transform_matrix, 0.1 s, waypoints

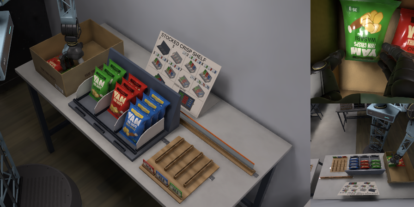R 378 459 26, -4 -1 -100, -67 74 2, 105, tips 0 -65 176, 30 63 178, 0 63 178, -30 63 178. Base. Camera 553 -1256 1472, 11 69 -72, 99 -16 0
matrix: -0.742 -0.670 -0.037 0.378 -0.670 0.742 -0.010 0.459 0.034 0.017 -0.999 0.026; gripper: 0.105; thumb: 0.000 -0.065 0.176; index: 0.030 0.063 0.178; middle: 0.000 0.063 0.178; ring: -0.030 0.063 0.178
base: 0.000 0.000 0.000

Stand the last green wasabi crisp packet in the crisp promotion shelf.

matrix: -0.741 -0.670 -0.045 0.376 -0.671 0.742 -0.002 0.459 0.035 0.028 -0.999 0.026; gripper: 0.110; thumb: 0.000 -0.067 0.175; index: 0.030 0.064 0.178; middle: 0.000 0.064 0.178; ring: -0.030 0.064 0.178
base: -0.001 0.000 0.000
